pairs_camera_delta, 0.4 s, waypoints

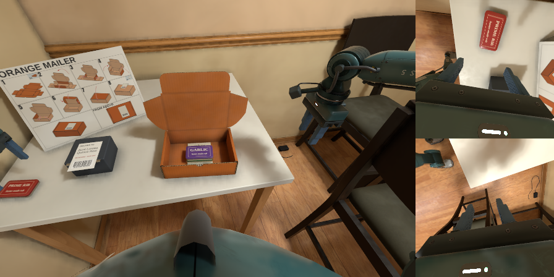R 301 -15 531, -1 70 72, -8 -71 70, 50. L -543 87 486, 1 69 72, -4 -72 69, 91. Base. Head -3 46. Camera 527, 0 -70 -72

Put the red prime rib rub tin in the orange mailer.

R: position x=+0 y=+0 z=+0 | L: position x=-60 y=+33 z=+41 rotation rx=+0.0 ry=-0.9 rz=-0.3 | base forward=+0 left=+0 turn_left=+0.0
